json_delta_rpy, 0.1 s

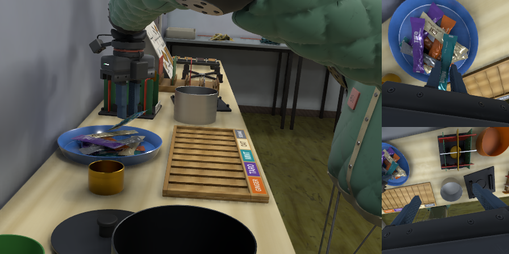R 613 -293 310, 0 0 -100, 0 -100 0, 110. L 662 -12 87, -1 0 -100, -70 -71 0, 20. Camera 579 915 328, -6 -96 -28, -100 4 6

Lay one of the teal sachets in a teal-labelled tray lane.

{"left": {"position": {"x": 0.2, "y": 0.1, "z": -6.1}}}
